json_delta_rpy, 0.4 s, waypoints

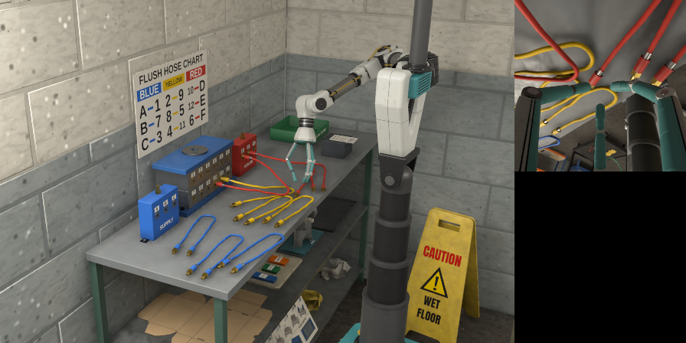R 436 -157 61, -13 34 -93, -94 -33 1, 34, tips 0 -23 200, 21 12 199, -20 12 200. Base. Camera -649 1847 1027, 50 -78 -38, -84 -54 1

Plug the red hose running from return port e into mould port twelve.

{"arm": {"position": {"x": 3.6, "y": -3.0, "z": -21.5}, "rotation": {"roll": 0.6, "pitch": 0.5, "yaw": -2.0}, "grip": 0.10, "thumb": {"thumb_x": 0.0, "thumb_y": 10.5, "thumb_z": -2.0}, "index": {"index_x": -11.5, "index_y": -6.5, "index_z": -2.0}, "middle": {"middle_x": 11.5, "middle_y": -6.5, "middle_z": -3.0}}, "base": {"forward": 0.1, "left": 0.0, "turn_left": 0.0}}
